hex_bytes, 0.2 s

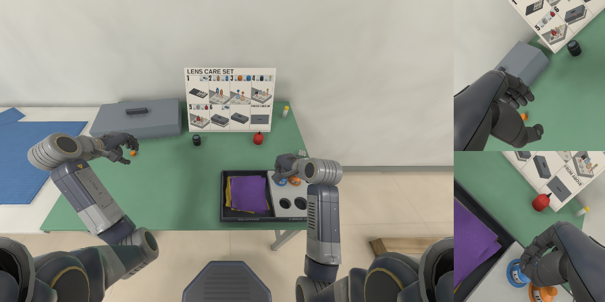R 204 587 347, 1 100 2, -22 -2 98, 0, tips 19 43 122, 21 55 126, 5 57 125, -12 51 122, -28 53 109. L -338 495 376, 2 99 14, -17 14 -98, 40, tips 15 -19 124, 21 -74 125, 4 -74 125, -12 -75 122, -28 -77 109. Base. Head 0 52. Camera 1498, 0 78 62, 100 0 0

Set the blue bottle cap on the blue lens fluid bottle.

8018007FC800800800FFF7FC7EC8058008008007F97FD7FD80080080080080080080080080080080080096E800800800800800800800800800800800800800800800800800800800800
